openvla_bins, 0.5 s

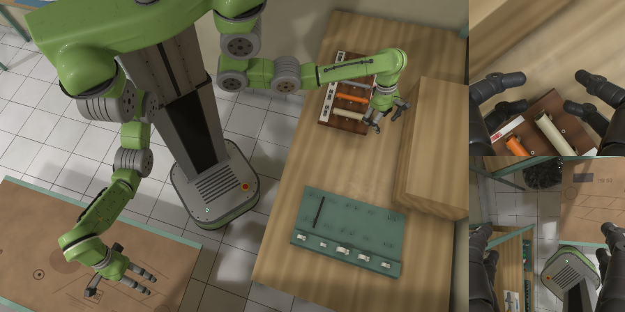R -312 362 913, 20 63 75, -92 -14 36, 126, tips 18 -74 147, 18 74 147, -18 74 147, -18 -74 147. L 527 -118 1098, 26 64 72, -83 53 -17, 54, tips 18 40 142, 18 -30 132, -18 -29 131, -18 28 131. Base. Camera 1094, -7 -41 -91

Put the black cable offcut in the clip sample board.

128 128 128 128 128 128 255 128 128 128 128 128 128 128 128 128 128 128 128 86 210 98 153 144 187 55 128 118 122 128 135 128 128 134 128 128 123 128 128 128 128
